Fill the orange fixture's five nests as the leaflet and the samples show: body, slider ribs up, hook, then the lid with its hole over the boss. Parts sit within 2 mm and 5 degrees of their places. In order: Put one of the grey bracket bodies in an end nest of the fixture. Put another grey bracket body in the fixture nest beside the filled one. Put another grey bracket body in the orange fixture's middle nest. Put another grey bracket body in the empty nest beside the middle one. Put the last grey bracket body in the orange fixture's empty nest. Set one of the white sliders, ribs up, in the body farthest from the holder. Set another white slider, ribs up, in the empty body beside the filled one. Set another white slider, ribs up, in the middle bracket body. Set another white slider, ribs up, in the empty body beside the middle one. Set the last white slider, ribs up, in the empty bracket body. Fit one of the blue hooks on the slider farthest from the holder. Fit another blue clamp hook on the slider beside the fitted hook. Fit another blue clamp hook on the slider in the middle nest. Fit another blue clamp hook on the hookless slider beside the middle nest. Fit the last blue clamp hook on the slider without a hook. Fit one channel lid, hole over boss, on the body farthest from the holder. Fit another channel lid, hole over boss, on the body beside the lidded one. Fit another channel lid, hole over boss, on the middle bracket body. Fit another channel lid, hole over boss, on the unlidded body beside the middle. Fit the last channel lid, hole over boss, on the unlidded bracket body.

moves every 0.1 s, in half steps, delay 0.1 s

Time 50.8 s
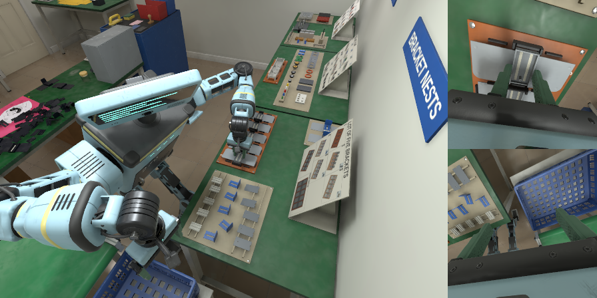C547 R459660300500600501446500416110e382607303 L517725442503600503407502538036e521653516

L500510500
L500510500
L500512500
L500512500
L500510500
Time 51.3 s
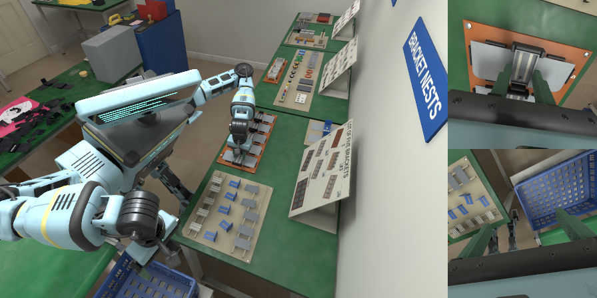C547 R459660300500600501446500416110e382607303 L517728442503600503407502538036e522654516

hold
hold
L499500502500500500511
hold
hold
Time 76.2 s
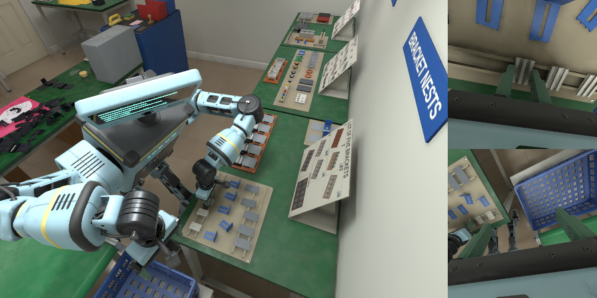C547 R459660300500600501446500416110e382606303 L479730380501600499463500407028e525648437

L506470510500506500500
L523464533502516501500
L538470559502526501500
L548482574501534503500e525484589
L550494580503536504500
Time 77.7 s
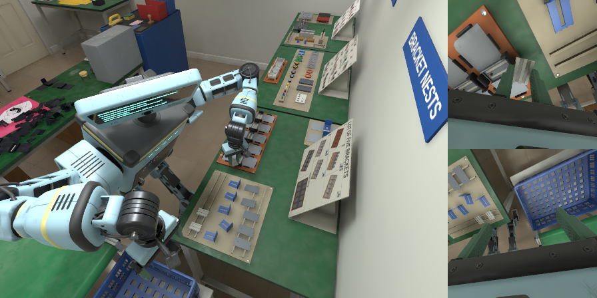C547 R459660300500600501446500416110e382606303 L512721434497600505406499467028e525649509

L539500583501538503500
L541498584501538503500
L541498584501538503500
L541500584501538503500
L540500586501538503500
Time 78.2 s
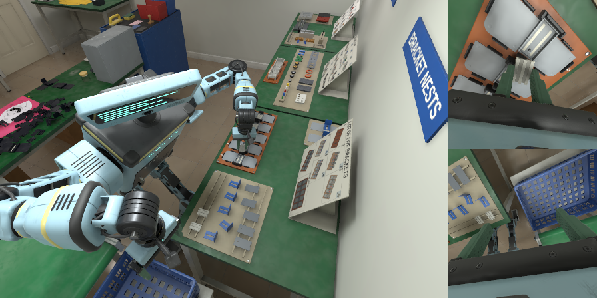C547 R459660300500600501446500416110e382606303 L522721456496600507400496498028e513656528

L537500586501536503500
L535504583501536503500
L532508579501534503500
L525514559501526503500
L515516535502516501500
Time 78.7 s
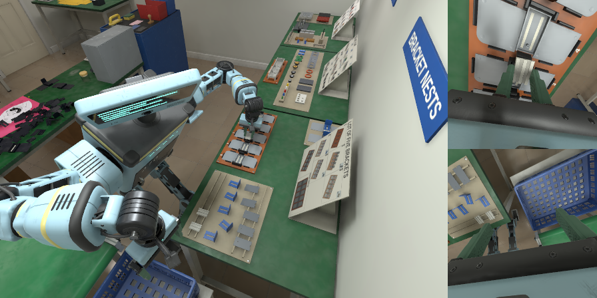C547 R459660300500600501446500416110e382606303 L531722479495599509405493530028e497663542

L506512515
hold
L500500500
hold
hold
L501504498
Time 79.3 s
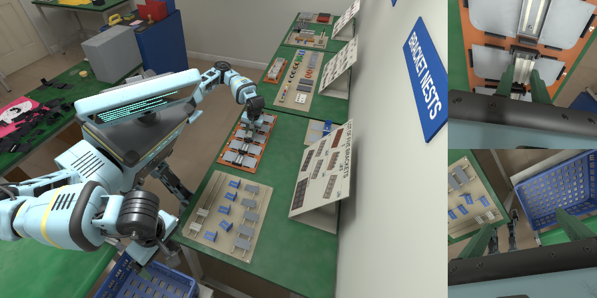C547 R459660300500600501446500416110e382606303 L533724484495599510407492537028e494664544

L501510498
L500512500
L500510500501500503500
L498510499
L498508499500500500500
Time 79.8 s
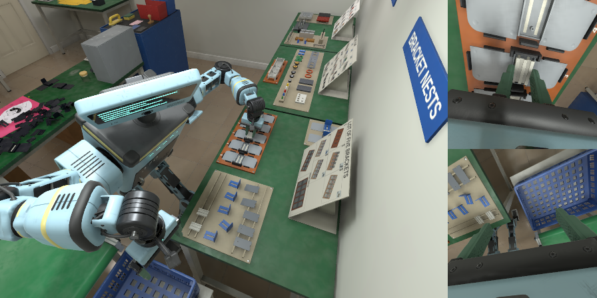C547 R459660300500600501446500416110e382606303 L533727483494599511408490537028e495664543

L501504498
L502500496498500499500
L501502498496500495500e487510507
L500504500490500493500e474520513
L500502500487500491500
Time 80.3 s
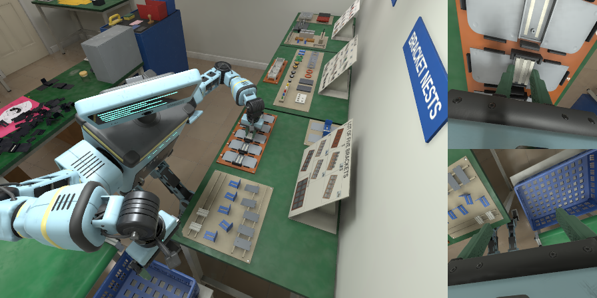C547 R459660300499600501446500416110e382606303 L533728483497600508407494537028e494665544

L500500500489500492500
hold
hold
L500500500500500500508
hold
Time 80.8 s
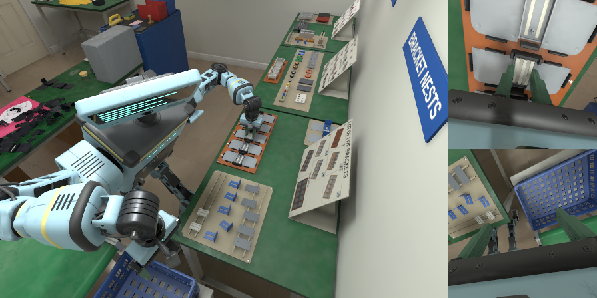C547 R459660300500600501446500416110e382606303 L533728483501600502407500537029e489668546

hold
hold
L498486495500498500500
L494472485500494500500
L484470457500484500500
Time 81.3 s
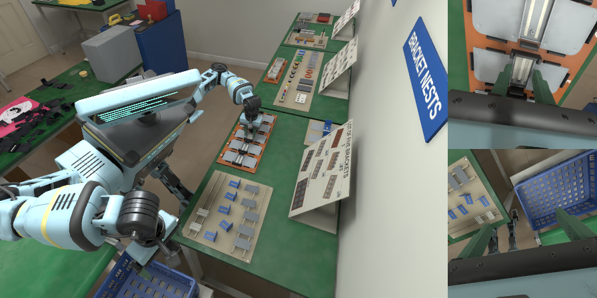C547 R459660300500600501446500416110e382606303 L533725482501600502406501535036e489667546

L470474429500472500510
L463484409500466500500
L457494404499464502500
L455500403499462502500
L456500405500462500500
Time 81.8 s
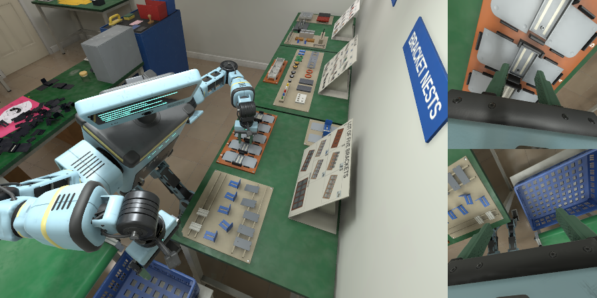C547 R459660300499600501446500416110e382606303 L524721461501600502400501509046e503661537

L456498405500462500500e577460410
L454500404499460502500e572458396
L458500406499460502500
L456500405500462500500
L455498407500462500500e545478379
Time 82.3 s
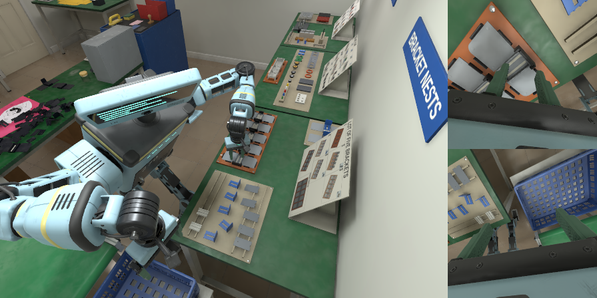C547 R459660300499600501446500416110e382606303 L511721432501600501404502471046e527649505

L452500408500462500500e535476378
L453498406498460499500
L451498405498460499500
L450500407500462500500
L449502409500462500500
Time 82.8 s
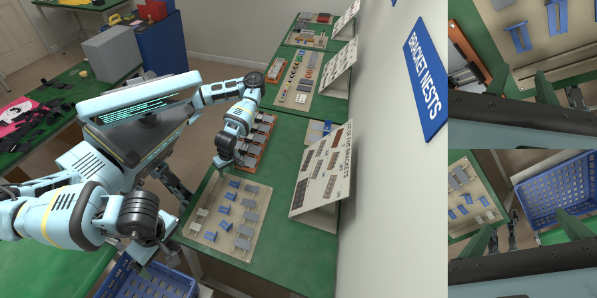C547 R459660300500600501446500416110e382607303 L498721408501600501419501442046e532646478

L448500408498462499500e489498387
L448500408498462499500e480492391
L448500408498462499500
L447502410498462499500
L446502411497464501500
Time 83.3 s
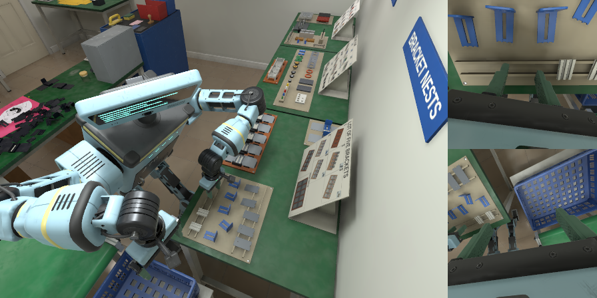C547 R459660300499600501446500416110e382607303 L482721381501600500448501415046e526646441

L449504418499466502500
L461506438500474500500
L475508462498484499500
L489504483
hold
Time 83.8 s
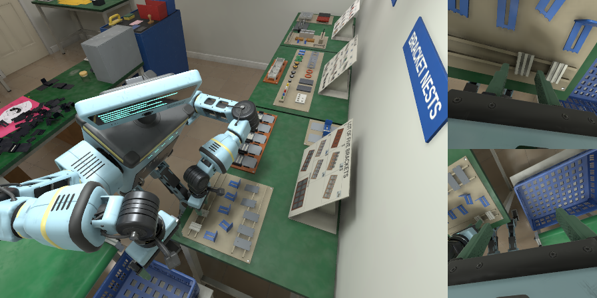C547 R459660300500600501446500416110e382607303 L472723367501600500466500406046e519648426

L500500500500500500500
hold
L502504501
L503516499e497500496
L503526499500498500500e497508494
L500528500
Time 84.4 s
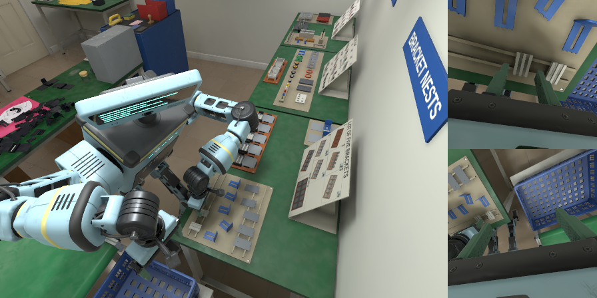C547 R459660300500600501446500416110e382607303 L473724366501600500466500406046e519648426

L500524500
L500516500
L500510500
hold
hold
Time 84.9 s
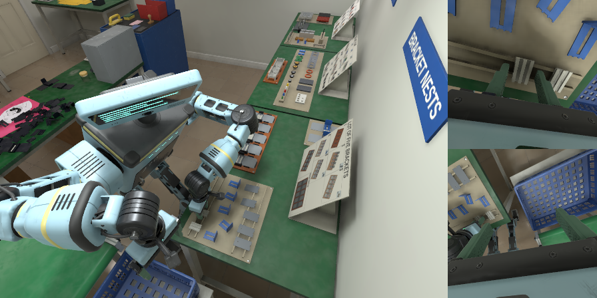C547 R459660300500600501446500416110e382607303 L473730366501600500467500406046e519651425

L500500500500500500479
hold
hold
hold
hold
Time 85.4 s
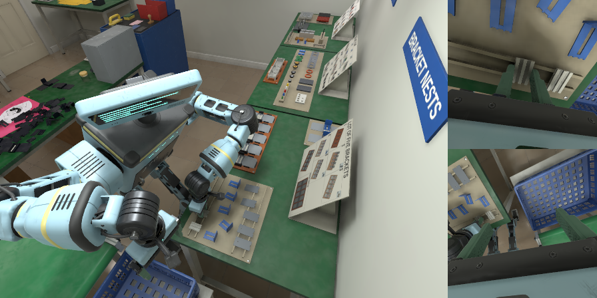C547 R459660300500600501446500416110e382607303 L473730366501600500467500406028e518651425

hold
L503484504500502500500
L507470513500508500500
L520466538502518501500
L533472561502528501500
L540482574503536504500
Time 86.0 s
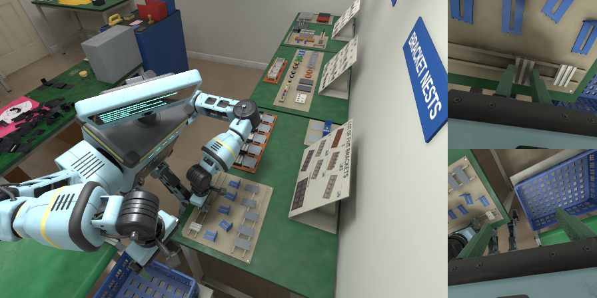C547 R459660300500600501446500416110e382607303 L476724372501600500458500409028e521648429

L540492577503538504500
L541496579504538502500e529490580
L541498579502538501500e524490581
L540498577501538503500
L540498577503538504500
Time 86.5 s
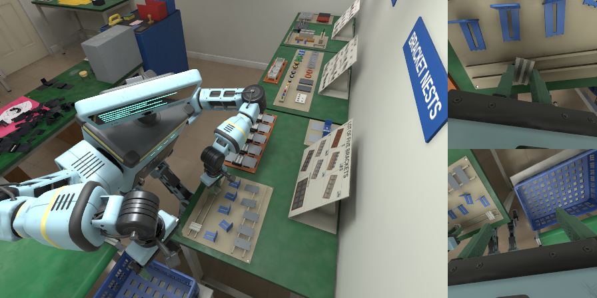C547 R459660300500600501446501416110e382606303 L488722395499600502426501432028e531646456

L540498577504538502500
L540498577503538504500
L540498577501536503500e501500598
L539498578501536503500e493498596
L539498576503538504500
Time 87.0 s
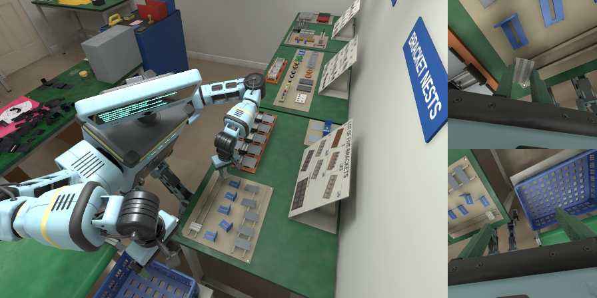C547 R459660300500600501446500416110e382607303 L500722416498600504408500462028e532647482

L540498577503538504500
L541498575501538503500
L541500575500538504500e470514593
L541500575500538504500e464510592
L541500575501538503500
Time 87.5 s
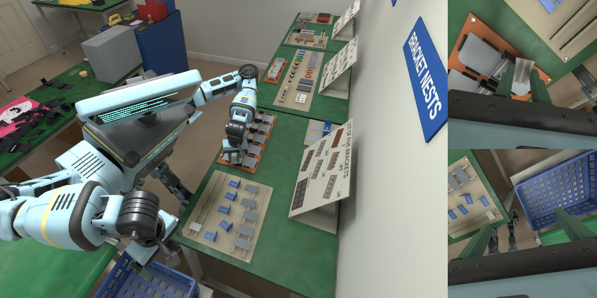C547 R459660300500600501446500416110e382606303 L511721437496600507400496496028e525650509

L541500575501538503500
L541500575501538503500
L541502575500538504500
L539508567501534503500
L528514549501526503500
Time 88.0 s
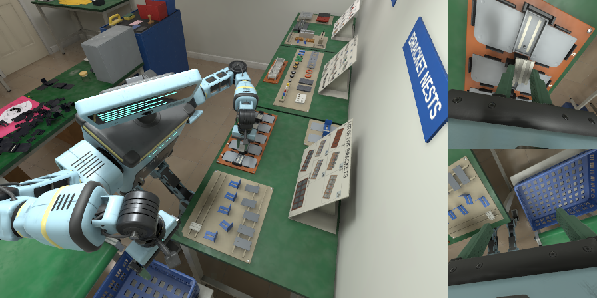C547 R459660300500600501446500416110e382606303 L521722456495600508404493527028e514656526

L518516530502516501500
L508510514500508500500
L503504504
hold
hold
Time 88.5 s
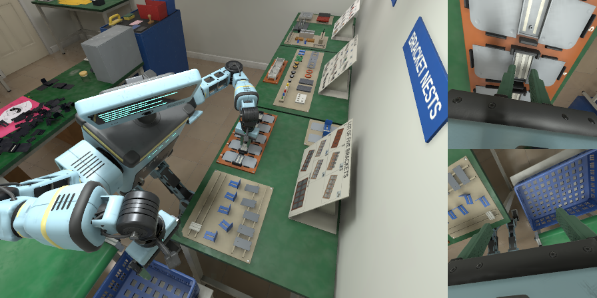C547 R459660300500600501446500416110e382606303 L525724462495599510408492537025e509659532

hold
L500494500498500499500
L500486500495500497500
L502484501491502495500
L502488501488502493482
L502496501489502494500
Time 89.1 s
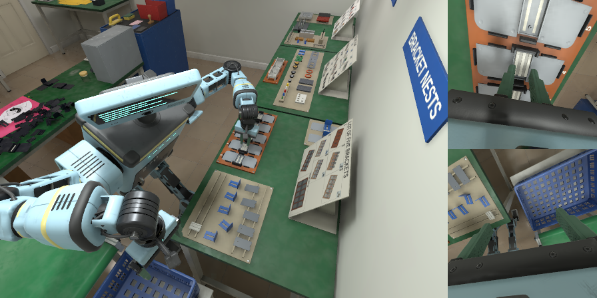C547 R459660300500600501446500416110e382606303 L525722462498600505408496538025e507659534

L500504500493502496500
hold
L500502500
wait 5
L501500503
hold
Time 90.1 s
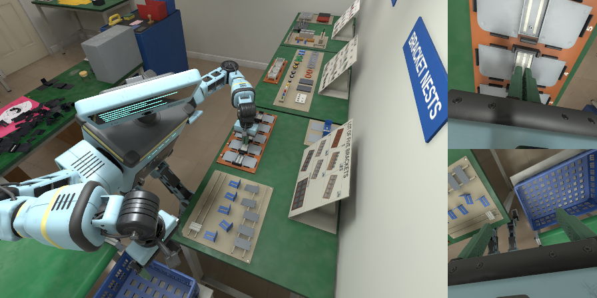C547 R459660300500600501446500416110e382606303 L525722462500600500408500539004e504660537

hold
hold
L500502500
L500510500497500501500
L498518499
L497522501500500500500
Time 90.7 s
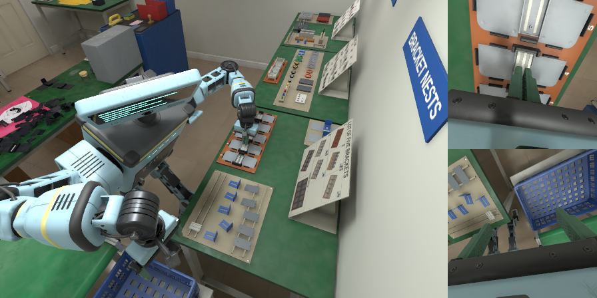C547 R459660300500600501446500416110e382606303 L525723462500600500408500539004e504661537

L500518500
L500510500
L500504500
hold
hold
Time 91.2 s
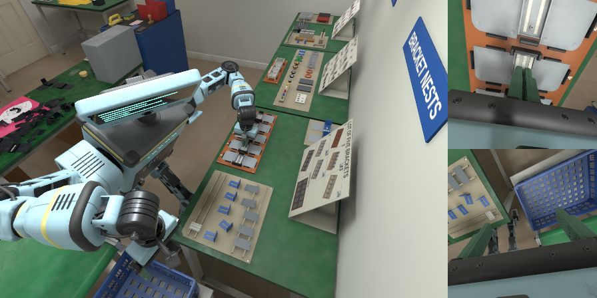C547 R459660300500600501446500416110e382606303 L525727462500600500408500539004e504661537

L500502500
L500506500
L500510500
L500508500
L500500500
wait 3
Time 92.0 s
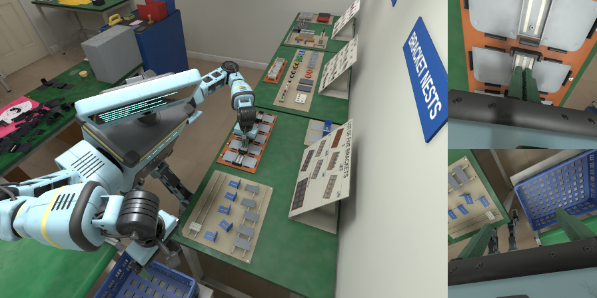C547 R459660300500600501446500416110e382606303 L525728462500600500408500539004e504661537

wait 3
L501506498500498500500
L499514497
L500516496500498500500
L498510495
L497506494499498502500
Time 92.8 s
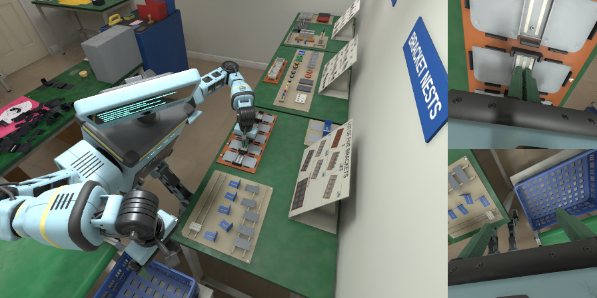C547 R458660300500600501446500416110e382606303 L525728462501600500408501538004e505661536

L498506492499498502500
L498500495
hold
hold
hold
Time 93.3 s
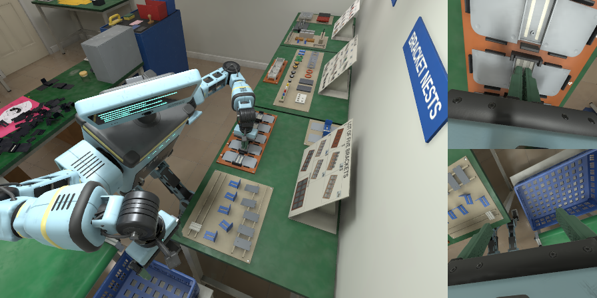C547 R459660300500600501446500416110e382606303 L525728461500600500407500537004e506661535

L502486501
L501472503
L500474504
L502482505
hold
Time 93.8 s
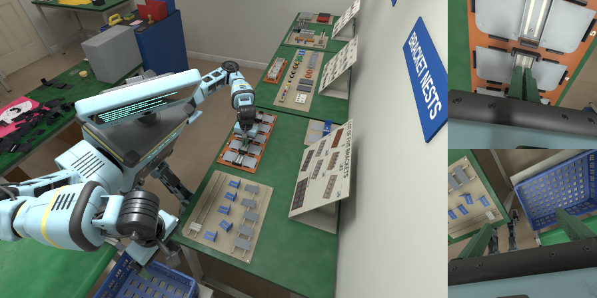C547 R459660300500600501446500416110e382606303 L525724461500600500407500537004e504661536

hold
hold
L493496487500496500500
L486492472500488500500
L473492449502478501500
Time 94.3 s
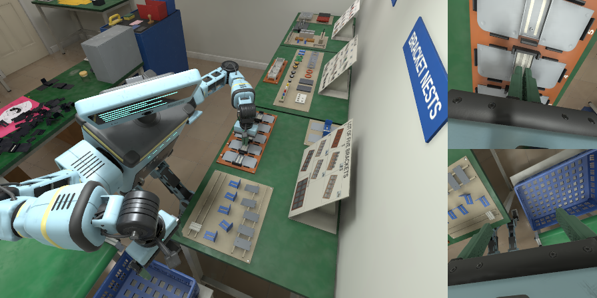C547 R459660300500600501446500416110e382606303 L524723461500600500407500536004e505660536

L463494430502470501540
L455498419502466501540
L453498415500464500540e568472409
L454498413500464500527e561470401
L454498413500464500500e556478394
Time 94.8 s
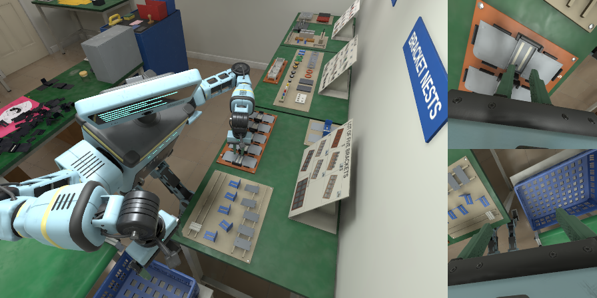C547 R459660300500600501446500416110e382606303 L513721439500600500400500506041e523653513

L454500413502462501500e549484390
L454500413500462500500e538482384
L456500414500464500500
L456500414500464500500
L455500412500462500500
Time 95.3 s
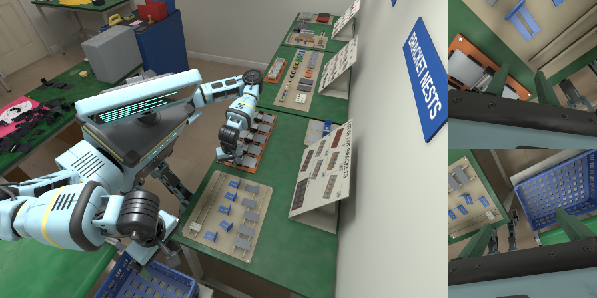C547 R459660300499600501446500416110e382606303 L502721418500600500403500476046e532650488

L455500412500462500500e502496387
L456498413500464500500e493494391
L456500410500464500500e487498395
L456500410500464500500e478502395
L455500412498464499500e470498400
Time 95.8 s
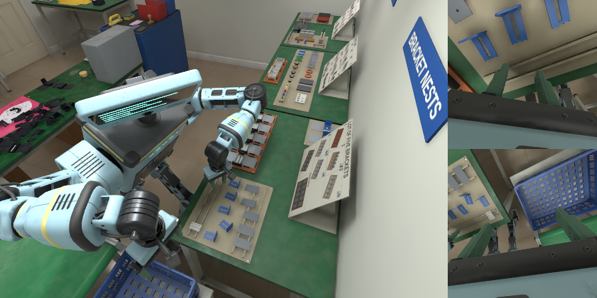C547 R459660300500600501446500416110e382606303 L489721394500600500417500444046e532649456

L455500412498464499500
L454498409498464499500
L454500409500462500500
L455502412500464500500
L457502415498466499500
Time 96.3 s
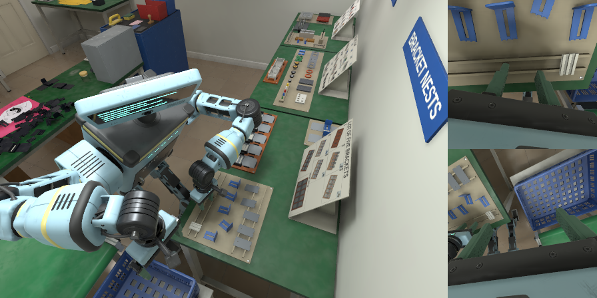C547 R459660300499600501446500416110e382606303 L476721369500600500441500419046e522650430

L462502420498468499500
L471506441498476499500
L482508463498486499500
L493506483498492499500
L498502495
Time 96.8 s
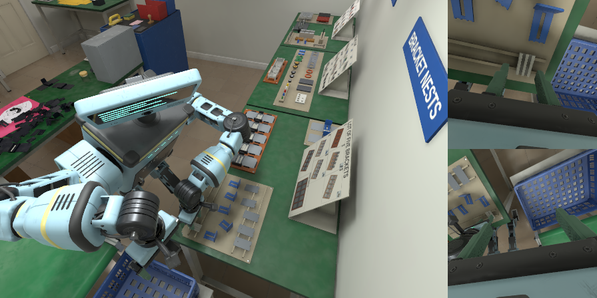C547 R459660300500600501446500416110e382606303 L466722351500600500464500407046e510653414

hold
hold
L500514500
L499528502
L497532501
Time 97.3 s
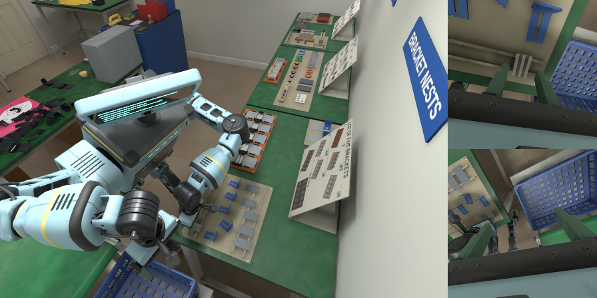C547 R459660300500600501446500416110e382606303 L466725351500600499464500407046e509654414

L498524499
L500516500
L502510501
hold
hold
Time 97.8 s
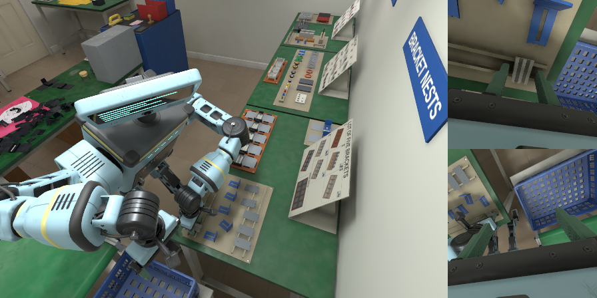C547 R459660300500600501446500416110e382606303 L466730351500600499464499407046e509657413

L500498500502500501479
hold
hold
hold
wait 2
L501486503500502500500
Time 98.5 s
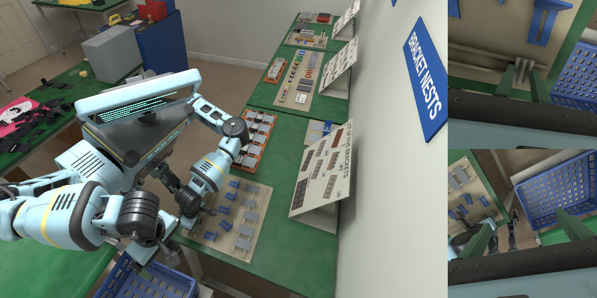C547 R459660300500600501446500416110e382606303 L466730351500600500464500407028e509657413

L505470507500504500500
L518464530500516500500
L529468555502528501500e539472546
L538480568502534501500e547480560
L540494574504536502500e547492564
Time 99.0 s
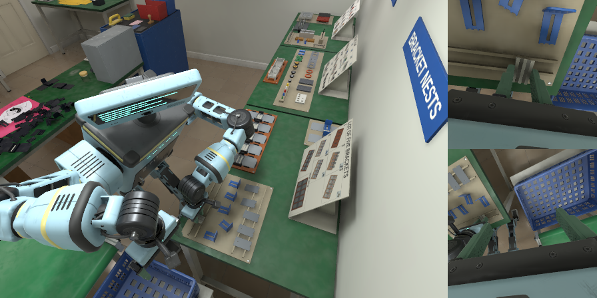C547 R459660300500600501446500416110e382607303 L471722361500600500448500415028e517652423

L540498574504538502500e545496568
L540498574503538504500e540492569
L540498574503538504500
L540498574503538504500
L540502574504536502500
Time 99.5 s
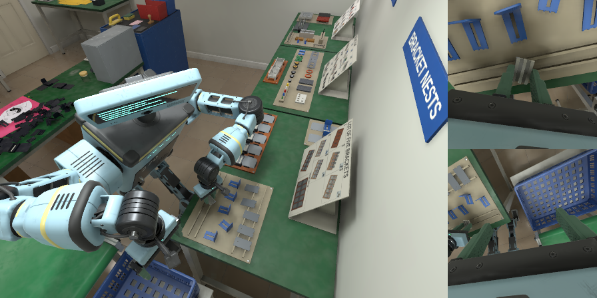C547 R459660300500600501446500416110e382606303 L482721379499600502423500436028e526650438

L540500572502536501500
L540498572501538503500
L540498574503538504500
L538498573503538504500
L539498571503538504500e510496587
